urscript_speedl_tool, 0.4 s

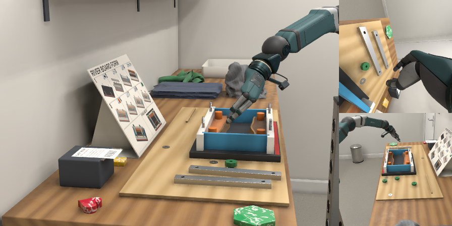R 162 312 1275, -61 78 11, -17 0 -98, 20, tips 16 23 125, 15 72 126, 6 43 74. Base. Camera 462, 0 23 97, 100 1 0

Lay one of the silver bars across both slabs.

speedl(in_tool([0.000, 0.000, 0.000, 0.00, 0.00, 0.00]), a=5)
rq_move(203)
set_thumb([0.000, 0.000, 0.000])
set_index([0.000, 0.000, 0.000])
set_middle([0.000, 0.000, 0.000])
set_base([0.223, 0.000, -0.002])
